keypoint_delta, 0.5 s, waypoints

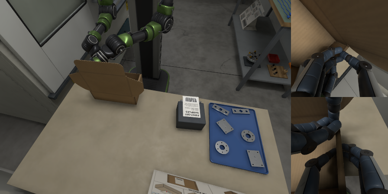R -297 638 540, -17 69 -71, -98 -2 22, 7, tips 0 -13 145, 12 11 145, -12 11 146. L -294 585 501, -36 87 -34, -75 -49 -45, 0, tips 0 9 145, 12 -2 145, -12 4 142. Base. Camera 1472, -4 82 58, 100 4 0

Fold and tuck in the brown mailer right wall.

R500502498495502501504502499t500501500i500495499m500498500 L500455496505504502505503503t500495498i500501500m500494504 B500500500
